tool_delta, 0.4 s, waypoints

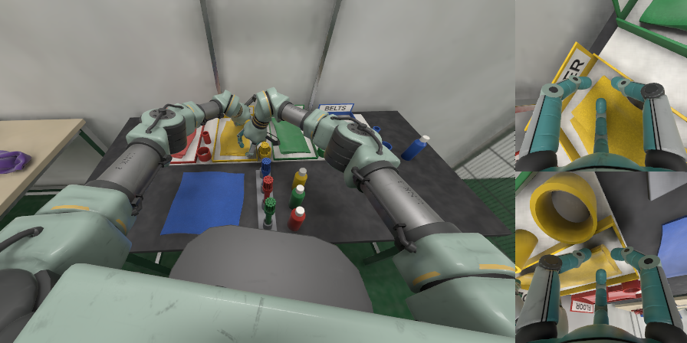R -42 515 520, -32 94 12, -80 -21 -56, 34, tips 0 -25 147, 22 12 147, -22 12 147. L -53 515 732, 23 72 66, 91 8 -41, 35, tips 0 26 146, 22 -12 146, -22 -13 147. Base. Head 8 52. Camera 1384, 0 79 61, 100 0 0

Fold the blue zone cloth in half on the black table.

R484518464501500500503t500498500i502502500m498502500 L517495456501498501503t500502500i501499500m499499500 B500500500
